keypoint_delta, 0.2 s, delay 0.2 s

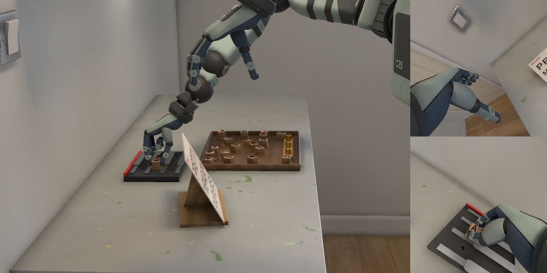R -136 504 1567, -7 94 -34, -99 -2 14, 7, tips 13 26 104, 13 53 105, 6 38 53, -8 36 47. L 23 212 1097, 0 100 0, 100 0 9, 81, tips 13 10 103, 18 -89 104, 3 -89 105, -11 -90 102. Base. Camera 540, -1 28 96, 100 4 0

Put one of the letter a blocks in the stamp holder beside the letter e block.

R499501500492500501506500499t500503500i501496499m500500500r500500500 L500500500 B500500500
